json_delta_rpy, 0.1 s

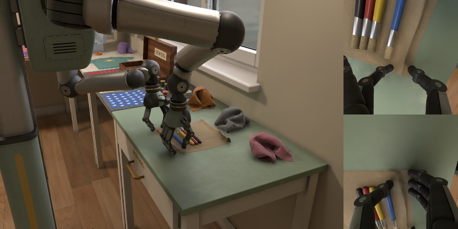R 391 -96 783, -1 0 -100, -100 2 1, 30, tips 0 -25 145, 23 23 147, 0 23 147, -23 23 147. L 391 99 781, 5 -14 -99, -98 -22 -1, 29, tips 0 24 145, 23 -103 129, 0 -23 147, -23 -102 129. Base. Camera -33 -996 1327, 38 84 -39, 91 -41 -1

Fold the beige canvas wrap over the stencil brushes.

{"right": {"position": {"x": 0.1, "y": 0.4, "z": -0.9}}, "left": {"position": {"x": 0.1, "y": 0.2, "z": -1.0}, "rotation": {"roll": 0.0, "pitch": -0.2, "yaw": 0.0}}}
